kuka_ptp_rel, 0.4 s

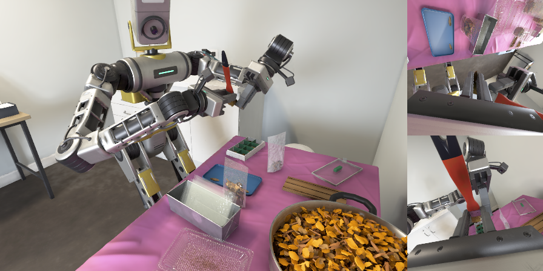R joints 49 43 -39 109 124 -49 -35, 435 -31 331, 6 100 -8, 97 -7 -25, 25. L joints 75 18 -47 79 102 -100 63, 458 6 296, -25 -60 -76, 10 -79 60, 9. Torso joints 352. Base. Camera 845 -591 520, -62 66 -42, 74 67 -4

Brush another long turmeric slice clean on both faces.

R: PTP_REL {A1 0.98, A2 -0.54, A3 -0.18, A4 -0.33, A5 -0.44, A6 -0.06, A7 0.95}
R: GRIP(15.1)
L: GRIP(8.6)
